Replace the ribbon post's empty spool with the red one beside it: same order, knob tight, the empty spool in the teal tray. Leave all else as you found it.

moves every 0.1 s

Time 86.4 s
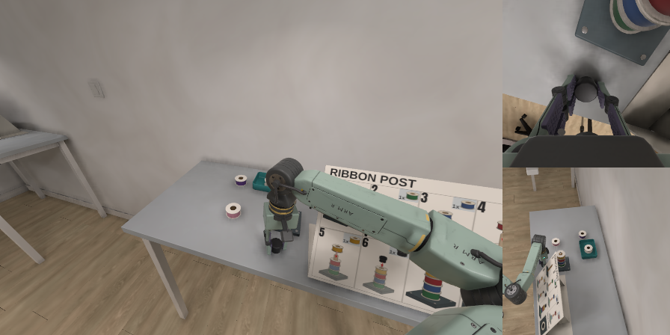C531 R520616332499600500600501508035e587564273

hold
R500494500
R500483500
R501470502500499500500
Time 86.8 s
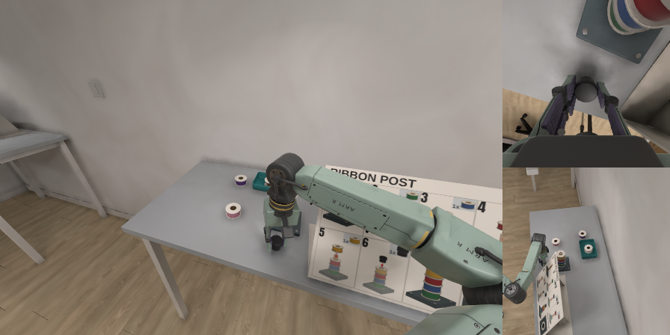C531 R520611332499600500600501508034e587562273

R503459506500497499500
R505454511500495499500
R507453517500495500500
R509456523500495500500e488481512
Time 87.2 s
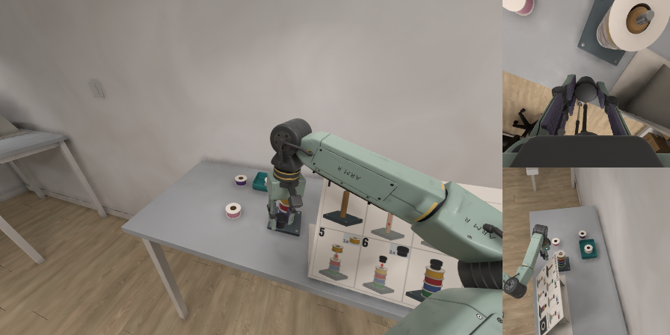C531 R522591338499600500599501514034e584555275

R512459529500495500500e486482516
R514465535500495500500e485486520
R516471539500495499500e484489523
R515483537501496499500e486494521
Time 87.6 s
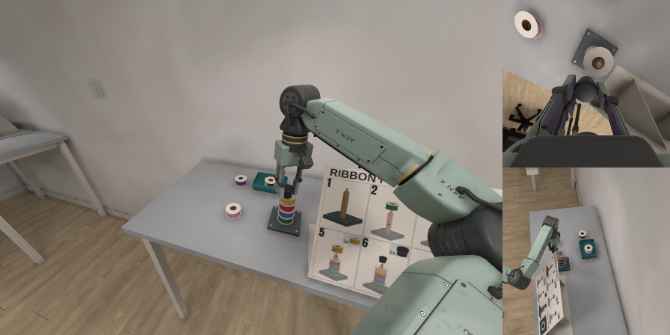C531 R528577353499600499598501522034e577549283

R513496531501497499500
R510503521501498499500
R504504509
R501501502
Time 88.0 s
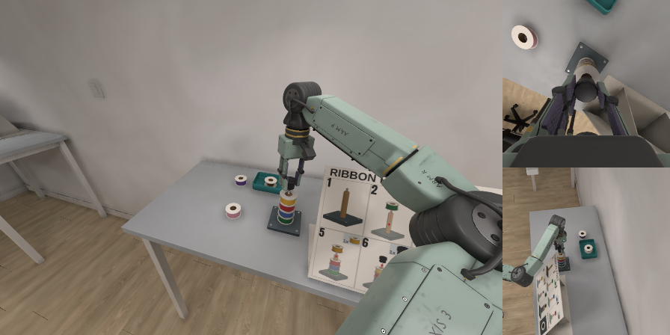C531 R531577360500600500597500524034e575549289

hold
hold
R500507500
R500512499
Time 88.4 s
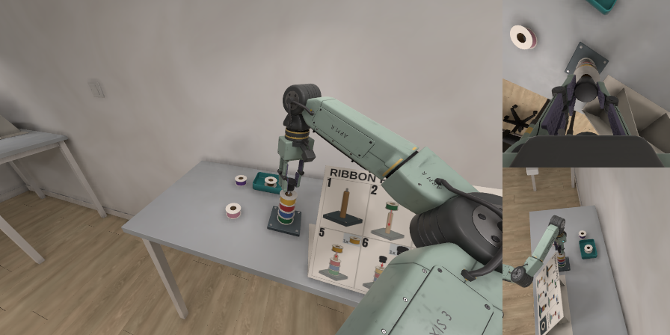C531 R531579360500600500597500524034e575550289

R500513499
R500511500
R500507500
hold
